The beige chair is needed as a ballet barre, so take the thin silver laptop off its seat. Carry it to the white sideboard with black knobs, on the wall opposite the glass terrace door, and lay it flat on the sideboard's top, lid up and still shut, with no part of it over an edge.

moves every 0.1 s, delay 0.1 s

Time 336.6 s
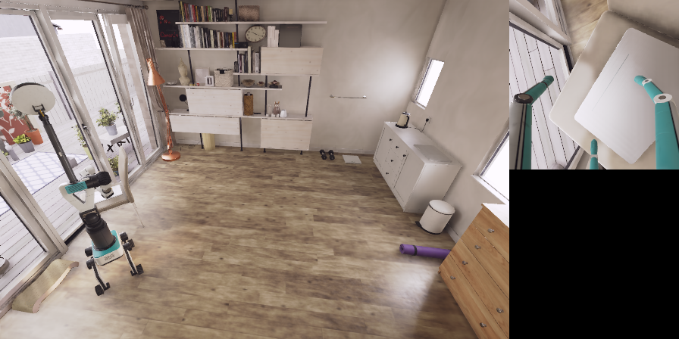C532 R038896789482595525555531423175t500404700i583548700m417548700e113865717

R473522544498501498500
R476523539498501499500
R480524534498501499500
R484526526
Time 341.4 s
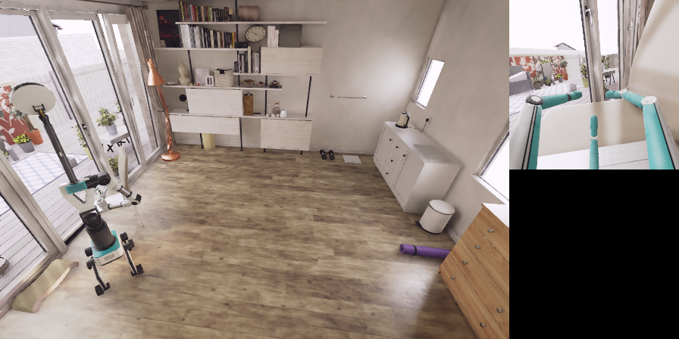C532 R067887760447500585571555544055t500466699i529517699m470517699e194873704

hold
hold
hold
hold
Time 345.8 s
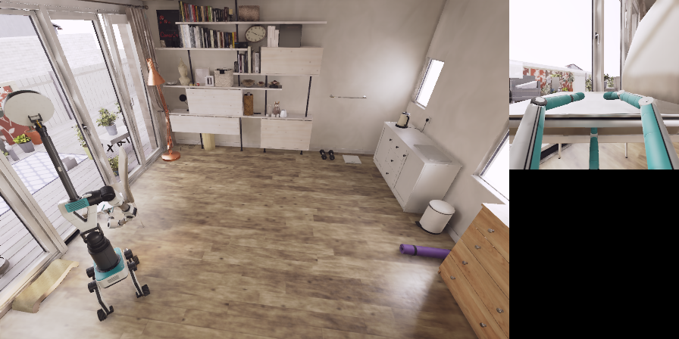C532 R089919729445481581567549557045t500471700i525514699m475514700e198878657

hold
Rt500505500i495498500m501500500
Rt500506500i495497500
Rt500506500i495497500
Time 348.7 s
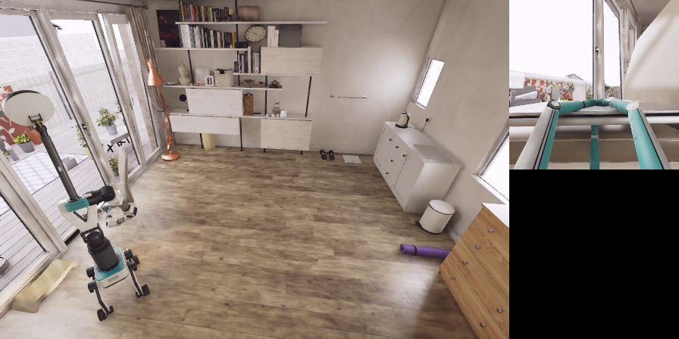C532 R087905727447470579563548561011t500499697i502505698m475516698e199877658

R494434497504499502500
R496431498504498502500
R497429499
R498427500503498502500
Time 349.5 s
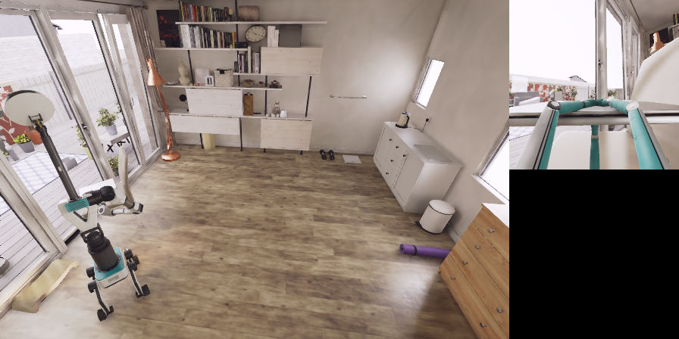C532 R084859727445469577561548563011t500499697i502505698m475516698e213871666

R499426500503498502500
R499426500503498503500
R499426500503498503500e495492515
R499427500e492491518
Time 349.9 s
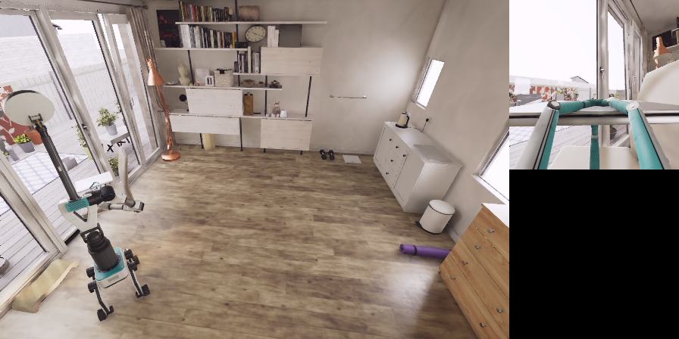C532 R084838727443469576560548564011t500499697i502505698m475516698e214870668

R499427500503498502500
R500427500
R499427500503498502500
R499426499e482483528
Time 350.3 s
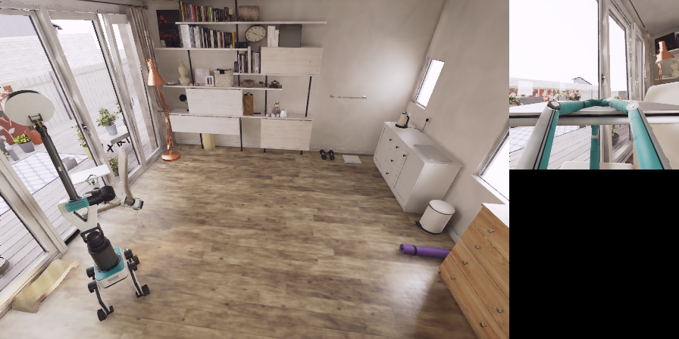C532 R083815728441469575558548566011t500499697i502505698m475516698e210867674

R499426499503498502500e485468540
R500426499e490453552
R500430500504499503500e494443554
R500449500504499503500e498456538
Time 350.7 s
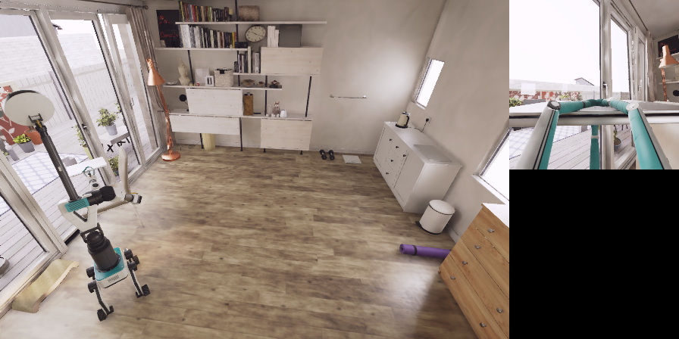C532 R083788728440469573557548567011t500499697i502505698m475516698e203852691

R500471499e501476519
hold
hold
hold
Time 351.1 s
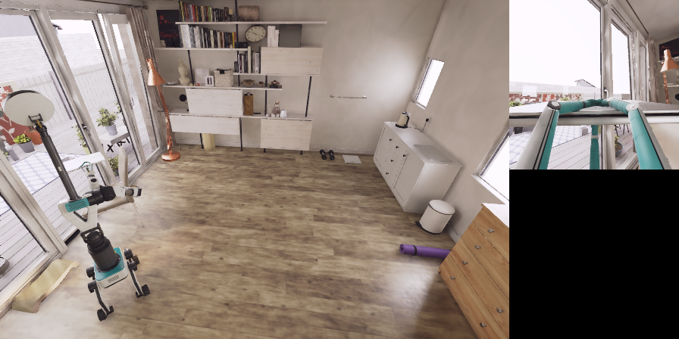C532 R083780729439467573556547568011t500499697i502505698m475516698e202846696

hold
R500494498504500503500
B500499498
R500495498 B502495494
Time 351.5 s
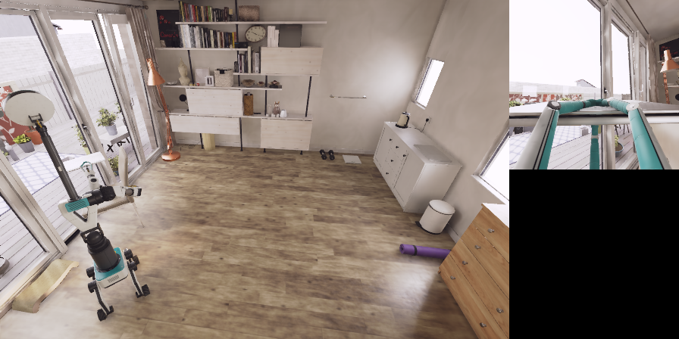C532 R083780729440467572556547568011t500499697i502505698m475516698e203846696

B505488487
B508481479
B510475471
B512470464
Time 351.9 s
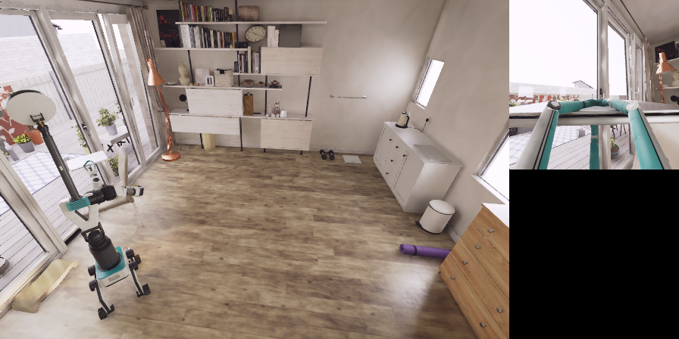C532 R090780735442466574558547567011t500499697i502505698m474515698e210846699

B514465458
B516459452
B518454446
B519450441
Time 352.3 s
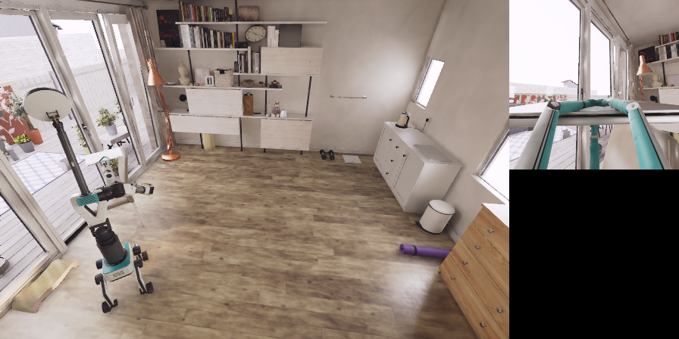C532 R125780760453466582567547558011t500499697i502505698m474516698e244846708

B520445436
B522441431
B523438427
B523435424
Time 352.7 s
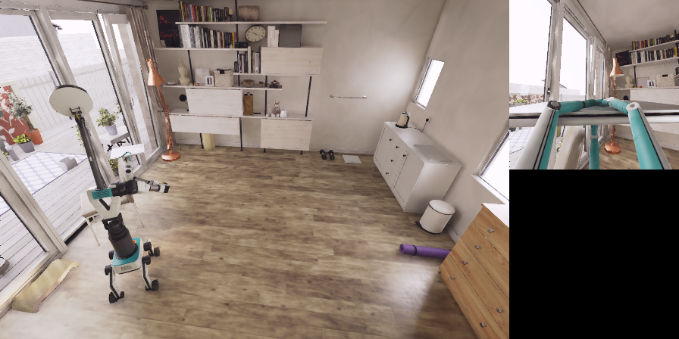C532 R179780785470466589577547544011t500499697i502505698m474516698e285846711

B524433422
B525431420
B525430419
R499494498503501501500 B525430418
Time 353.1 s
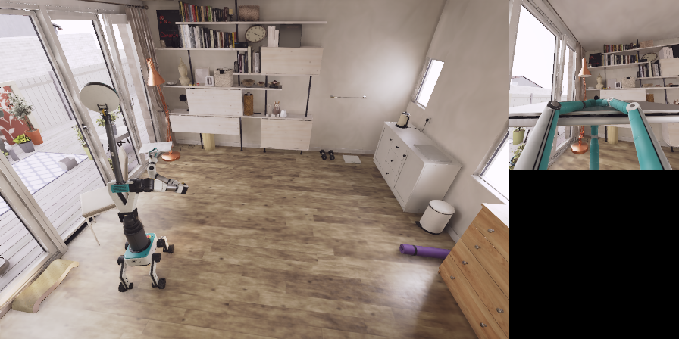C532 R239780800489466593584547527011t500499697i502505698m474516698e322846707

B524430418
B524431419
B524432421
R497495498503500501500 B524434423
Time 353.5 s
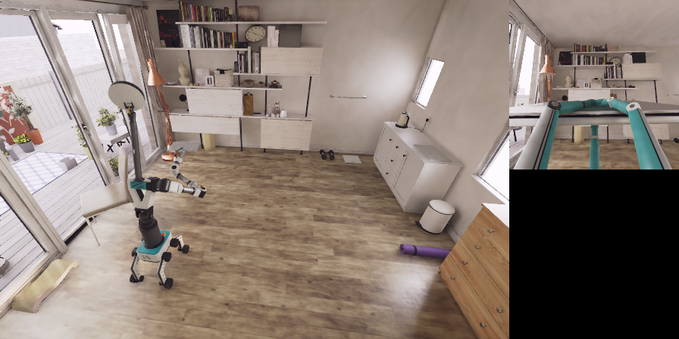C532 R312779801512466593588547506012t500500697i502506698m474516698e370846691

R497495498503500500500 B523436425
B522439429
B521443433
R497494499 B520447438
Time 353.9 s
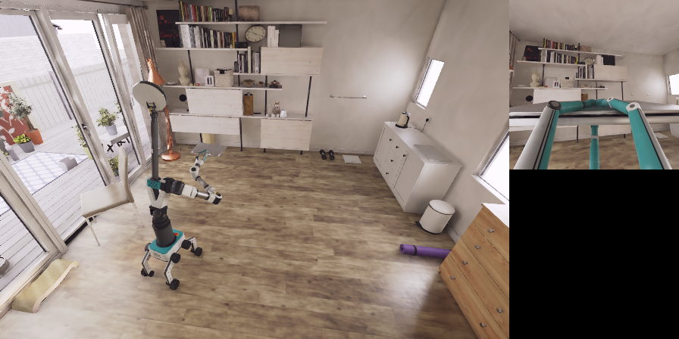C532 R377780787533466588587548486012t500500697i502506698m475516698e409846667

R497494500503500500500 B518452443
B517457448
B515462454
B513467461
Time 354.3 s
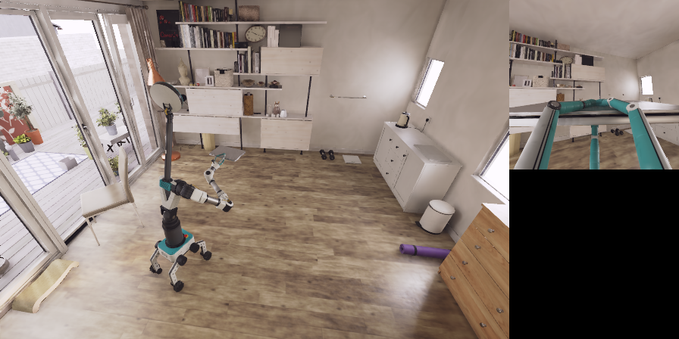C532 R425780766547467581583548472012t500500697i502506698m474516698e435846643

B511472468
Rt500523489 B509478475
B506485482
B504492489
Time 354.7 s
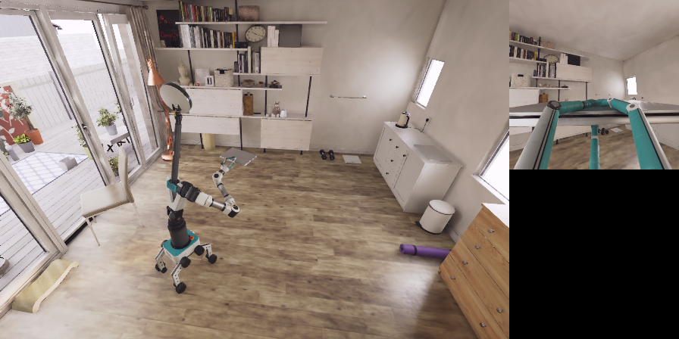C532 R451780750555467576579548463012t500500697i502506698m475516698e449846628

hold
hold
R497495500
hold
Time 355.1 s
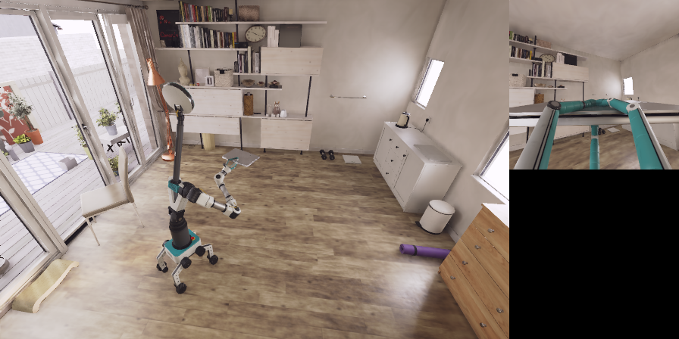C532 R455780747557467575579548462012t500500697i502506698m474516698e451846625

hold
R500495498502500497500
hold
hold
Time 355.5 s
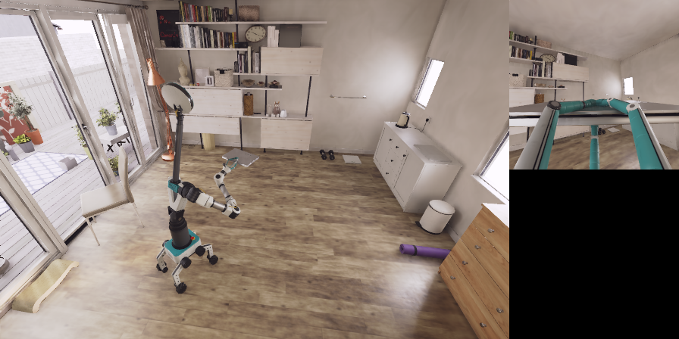C532 R455780747557467575579548462012t500500697i502506698m474516698e451846624

hold
R498496500
B502500500
B506500500
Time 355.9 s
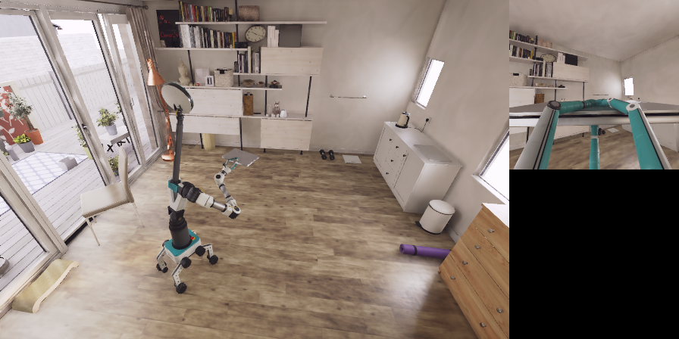C532 R455780747556466575579547462012t500500697i502506698m474516698e451846623

B509500500
R499495500 B513500499
B516500499
B520499499
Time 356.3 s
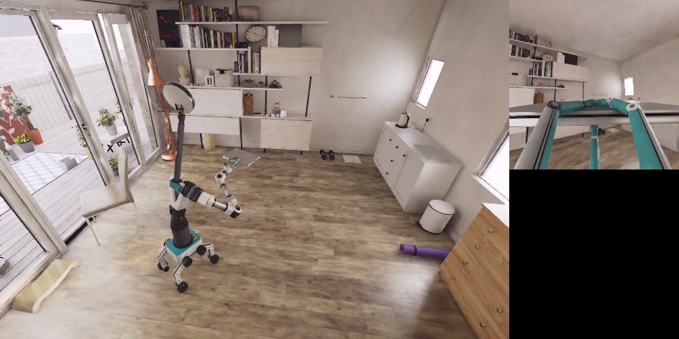C532 R458780750556466575579547462012t500500697i502506698m474516698e453846626

B523499499
B526499499
B530500499
B533500499
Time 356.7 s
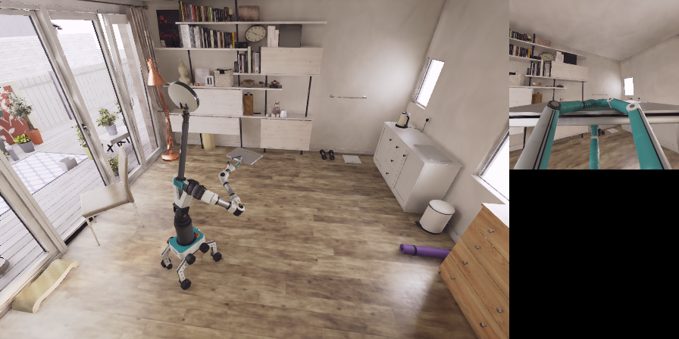C532 R466780757557466575579548461012t500500697i502506698m474516698e460846632

B536499499
B539499499
B543499499
B546499498
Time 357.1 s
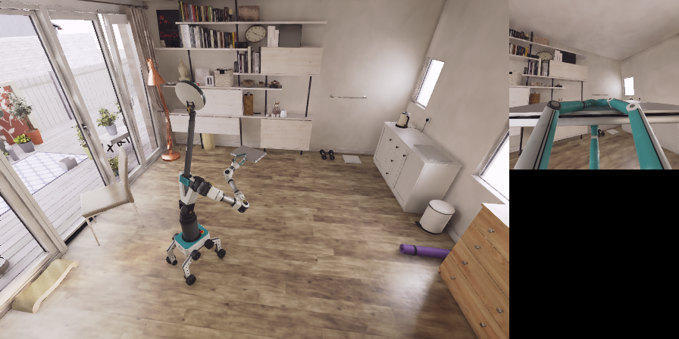C532 R478780770557466575579548461012t500500697i502506698m474516698e473846647

B548499498
B550499498
B553499498
B556499498
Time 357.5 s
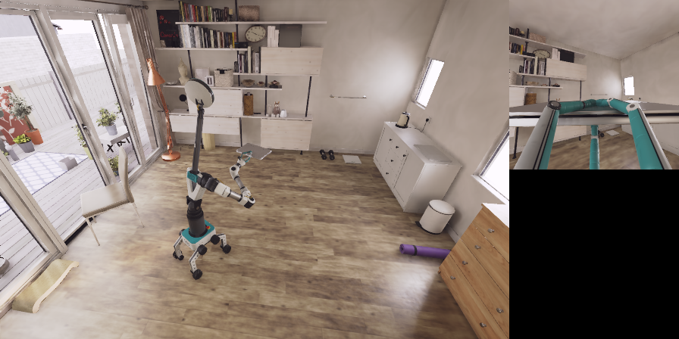C532 R493780785557466575579547461012t500500697i502506698m474516698e487846662

B559499498
B561499498
B563498498
B565498498
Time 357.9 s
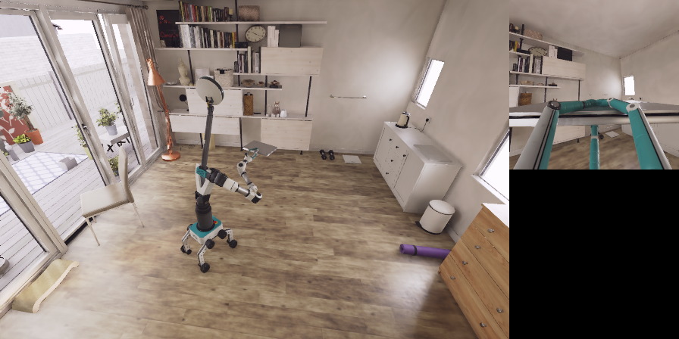C532 R511780804558466574579547460012t500500697i502506698m474516698e505846680

B567498498
B569499497
B570499497
B572499498
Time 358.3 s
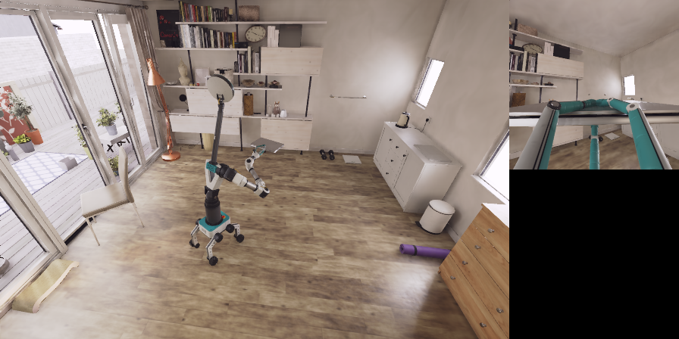C532 R532780824558466574578548460012t500500697i502506698m474516698e525846700

B573498498
B575498497
B575498497
B576499497
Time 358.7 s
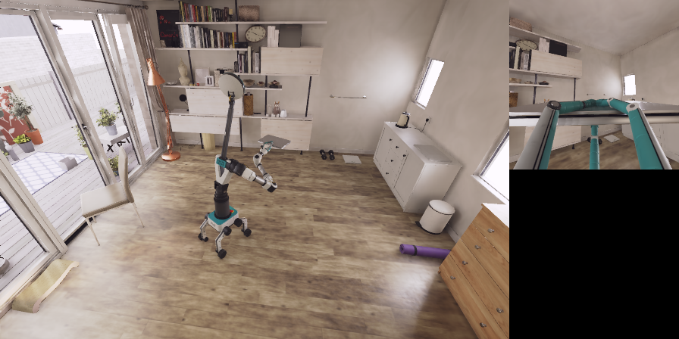C532 R552780843559466573578547459012t500500697i502506698m474516698e541846717

B577499498
B578498498
B578498497
B578498497
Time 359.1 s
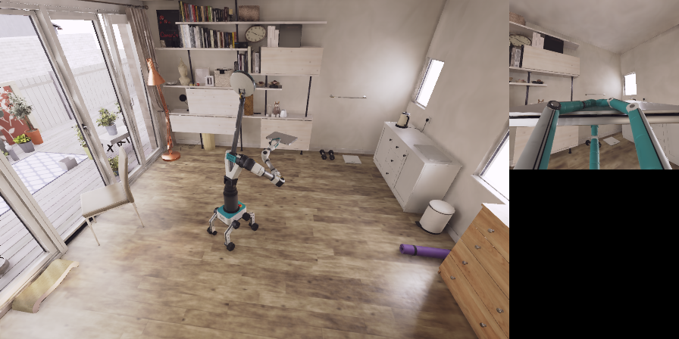C532 R576780866559466573578547459012t500500697i502506698m474516698e564846739

B578498497
B578498497
B578499497
B578499498
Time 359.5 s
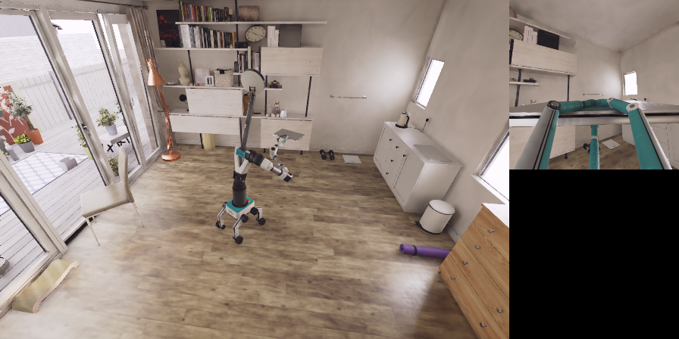C532 R600780888560466573577548458012t500500697i502506698m474516698e587846762

B578498498
B577498497
B575498497
B574498497
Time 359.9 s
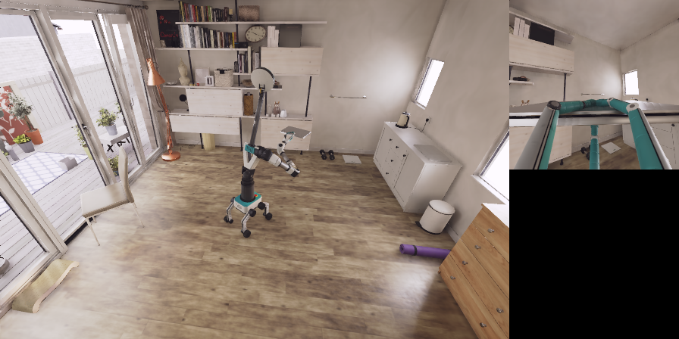C532 R624780911561466572577548457012t500500697i502506698m474516698e610846785

B573498498
B572499498
B571499497
B569499497
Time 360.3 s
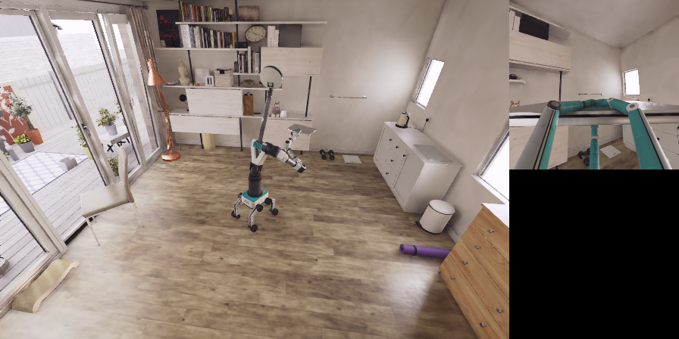C532 R647780931561466572577548457012t500500697i502506698m474516698e632846805

B567498498
B565498498
B563499498
B561499498
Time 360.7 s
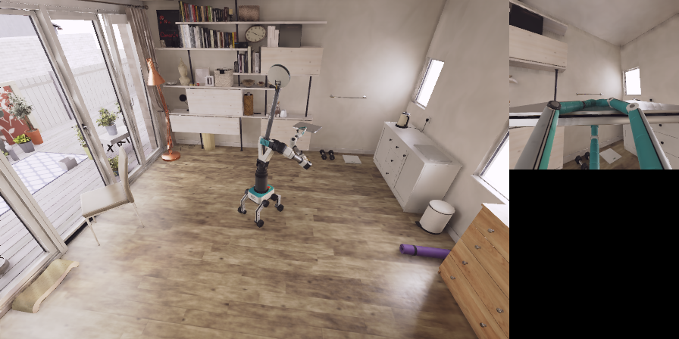C532 R671780952562466571576548456012t500500697i502506698m474516698e658846829

R497494500 B559499498
B557499498
B554499498
B551498498
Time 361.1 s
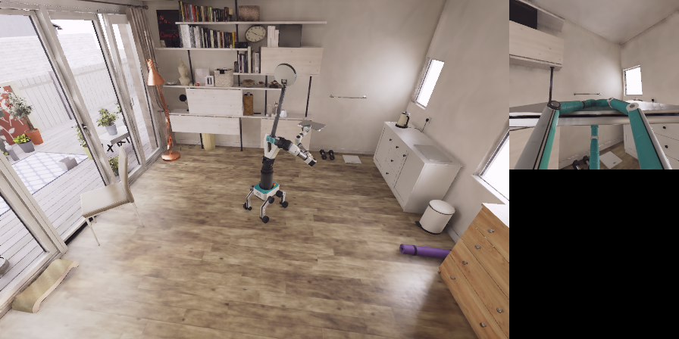C532 R687780967562466571576547456012t500500697i502506698m474516698e671846842

B548499498
B546499498
B543499499
B540499499
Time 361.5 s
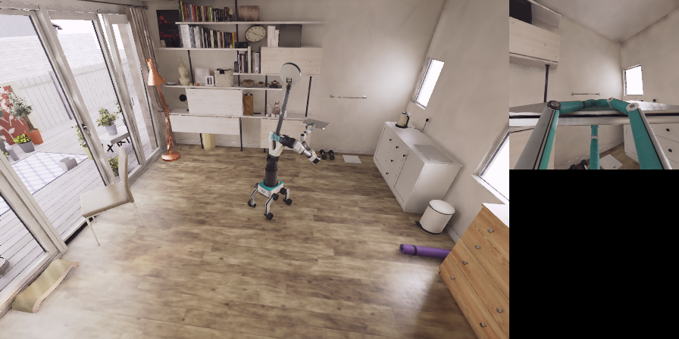C532 R702780980563466570576547455012t500500697i502506698m474516698e686846855

B536499499
B533500499
B530500499
B527500499
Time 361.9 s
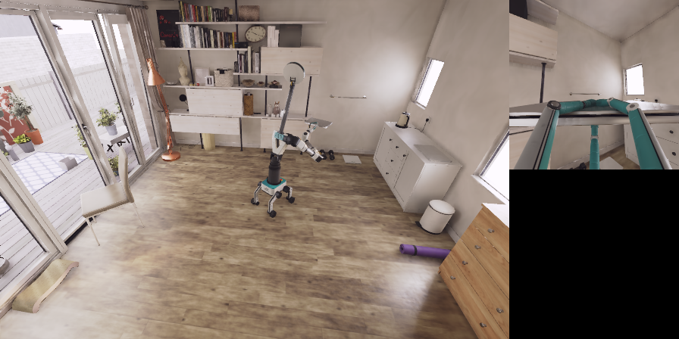C532 R714780990563466570576548455012t500500697i502506698m474516698e698846866

B524499499
B520499499
B517499499
B513500500
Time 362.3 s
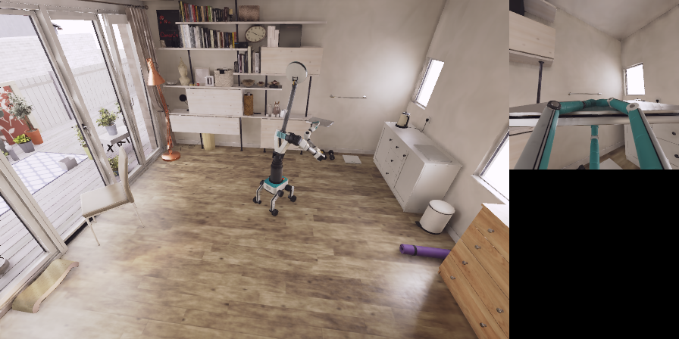C532 R722780997563466570576548455012t500500697i502506698m474516698e707846874

B509500500
B506500500
hold
hold
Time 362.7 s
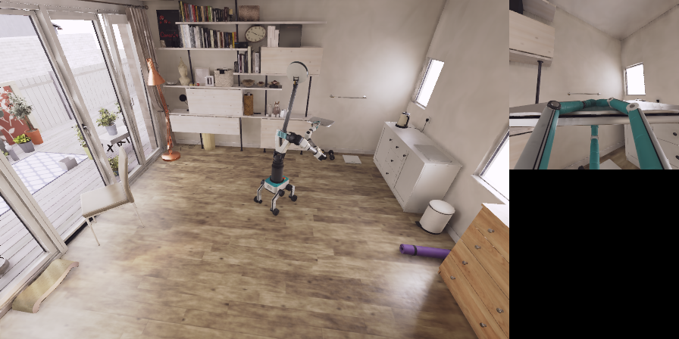C532 R724780999563466570576547455012t500500697i502506698m474516698e709846876

hold
hold
hold
R498496500
B502501499
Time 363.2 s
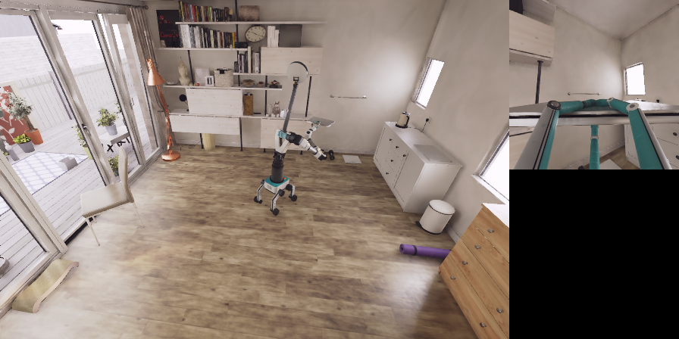C532 R724780999563466570576547455012t500500697i502506698m474516698e709846876

R498495500 B504502498
B508504497
B511505495
B515507493
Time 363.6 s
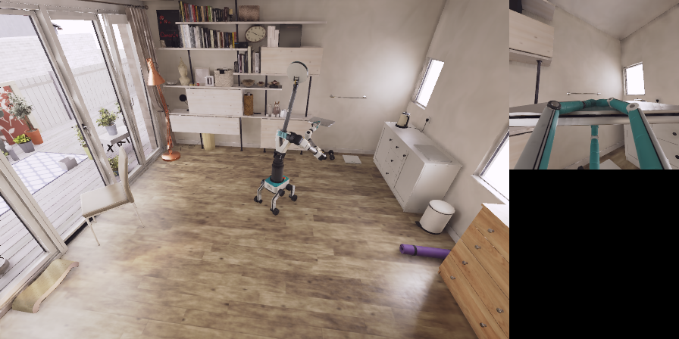C532 R725780999563466570575548454012t500500697i502506698m474516698e710846878

B519508492
B522510491
B525511490
B528513488
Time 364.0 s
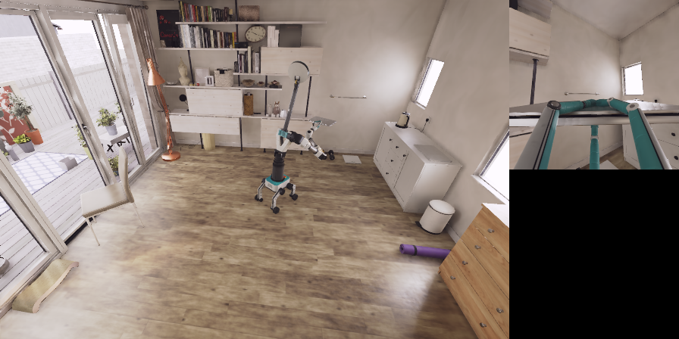C532 R731780999565467568574547453012t500500697i502506698m474516698e713846883

B532514486
B535515485
B538516484
B540518482
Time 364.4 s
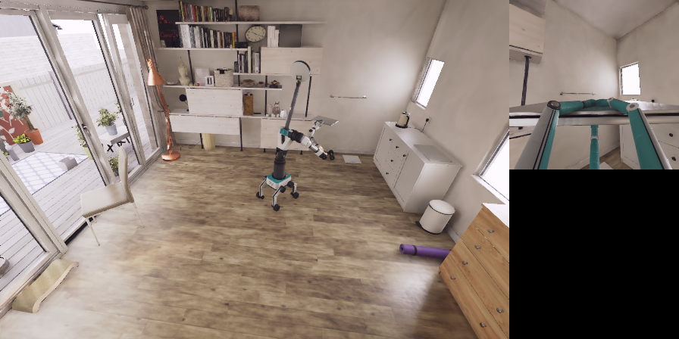C532 R742780999568466565572547449012t500500697i502506698m474516698e719846892

B543519481
B546520480
B549521479
B551523478
